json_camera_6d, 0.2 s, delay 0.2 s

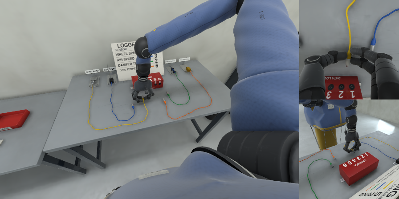R -48 0 744, -6 67 74, -97 15 -21, 6, tips 0 -16 158, 15 12 160, -15 13 160. Camera 1435, 0 -67 -74
{"arm": {"position": [-0.048, 0.000, 0.744], "rotation": [0.247, 0.724, -0.644, -0.967, 0.145, -0.207], "gripper": 0.006, "thumb": [0.000, -0.016, 0.158], "index": [0.015, 0.012, 0.160], "middle": [-0.015, 0.013, 0.160]}}

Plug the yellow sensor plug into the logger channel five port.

{"arm": {"position": [-0.006, -0.031, 0.755], "rotation": [0.274, 0.726, -0.630, -0.921, 0.009, -0.390], "gripper": 0.000, "thumb": [0.000, -0.008, 0.154], "index": [0.015, 0.006, 0.157], "middle": [-0.015, 0.007, 0.157]}}
